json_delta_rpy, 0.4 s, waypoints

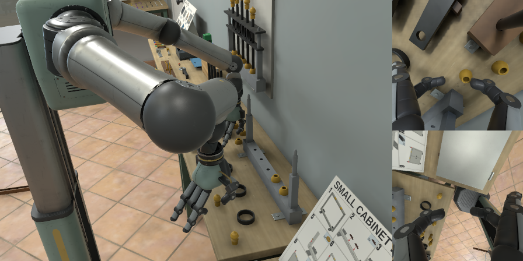R 319 -291 996, 0 0 -100, -93 -37 0, 44, tips 0 -32 129, 23 96 135, 0 30 131, -23 102 129. L 548 338 818, -4 -3 -100, 81 59 -5, 43, tips 0 32 129, 23 -99 132, 0 -29 131, -23 -99 132. Base. Camera 178 -1009 1618, 14 87 -48, 98 -20 -8

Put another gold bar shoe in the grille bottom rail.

{"right": {"position": {"x": -5.1, "y": -6.0, "z": 2.2}, "rotation": {"roll": -0.1, "pitch": 0.1, "yaw": 0.0}, "thumb": {"thumb_x": 0.0, "thumb_y": -0.2, "thumb_z": 0.4}, "index": {"index_x": 0.0, "index_y": 4.0, "index_z": -3.9}, "middle": {"middle_x": 0.0, "middle_y": 0.6, "middle_z": -0.2}, "ring": {"ring_x": 0.0, "ring_y": -0.4, "ring_z": 0.5}}, "left": {"position": {"x": 15.8, "y": -3.9, "z": -9.8}, "rotation": {"roll": 0.2, "pitch": 0.1, "yaw": 1.3}, "thumb": {"thumb_x": 0.0, "thumb_y": -0.3, "thumb_z": 0.0}, "index": {"index_x": 0.0, "index_y": -4.4, "index_z": -4.6}, "middle": {"middle_x": 0.0, "middle_y": -0.4, "middle_z": 0.1}, "ring": {"ring_x": 0.0, "ring_y": -4.4, "ring_z": -4.6}}, "base": {"forward": 0.1, "left": -0.1, "turn_left": 0.0}}
